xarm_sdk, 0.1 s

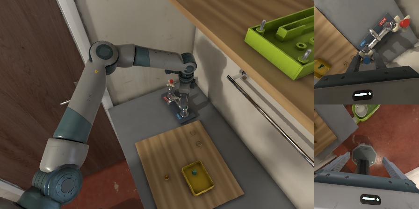R 363 3 328, 0 0 -100, 0 -100 0, 128. L 291 834 141, 0 0 -100, -18 98 0, 43. Camera 431 201 956, -26 55 -79, 93 36 -5
right.set_servo_cartesian([362.6, 2.8, 327.5, 179.8, 0.2, 0.0])
right.set_gripper_position(850)
left.set_servo_cartesian([290.8, 833.5, 140.6, 179.8, 0.1, -169.9])
left.set_gripper_position(287)

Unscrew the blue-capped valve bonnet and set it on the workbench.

right.set_servo_cartesian([362.1, 2.5, 327.7, 179.9, 0.1, -0.1])
left.set_servo_cartesian([248.9, 805.0, 152.5, 180.0, -0.1, -177.4])
left.set_gripper_position(221)
